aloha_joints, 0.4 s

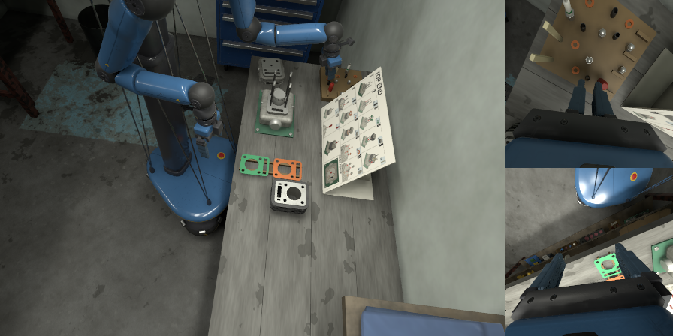R joints 3 -40 143 0 -98 -3, 217 -222 136, 10 0 -99, 0 100 0, 94. L joints 15 8 96 -5 -90 -158, 512 354 89, 20 15 -97, 61 -80 0, 17. Torso joints 779. Base. Camera 515 -788 1046, -12 50 -86, 93 37 8
[0.265, 0.131, 1.670, -0.092, -1.568, -2.765, 0.19, 0.055, -0.693, 2.499, 0.006, -1.704, -0.053, 1.00, 0.779, 0.000, 0.000, 0.000]

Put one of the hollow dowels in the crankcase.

[0.284, 0.119, 1.665, -0.059, -1.540, -2.896, 0.19, 0.057, -0.693, 2.499, 0.007, -1.703, -0.055, 1.00, 0.779, 0.000, 0.000, 0.000]
